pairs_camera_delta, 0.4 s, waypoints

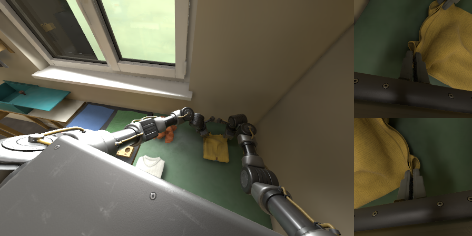R 336 127 828, 1 54 84, 39 -78 49, 4. L 212 110 837, 47 44 76, 16 81 -57, 4. Base. Head 22 53. Camera 786, 0 -60 -80

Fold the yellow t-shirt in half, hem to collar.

R: position x=-3 y=-7 z=-38 rotation rx=+4.1 ry=+3.7 rz=-2.7 grip=+1 | L: position x=-4 y=-9 z=-37 rotation rx=+2.6 ry=+0.5 rz=-1.3 grip=+2 | base forward=+0 left=+0 turn_left=+0.0 | head pan=-0.1 tilt=+0.0
